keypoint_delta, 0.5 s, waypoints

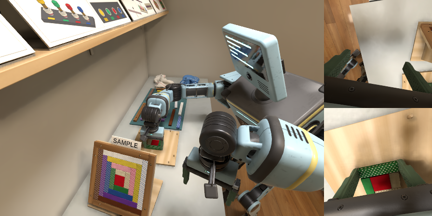R -65 637 607, 0 100 0, -98 0 18, 79. L 110 440 256, 0 100 1, -86 0 51, 110. Base. Camera 666, -2 55 84, 100 3 0

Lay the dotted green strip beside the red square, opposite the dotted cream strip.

R501501502515501497485501502 L500500500 B500500500
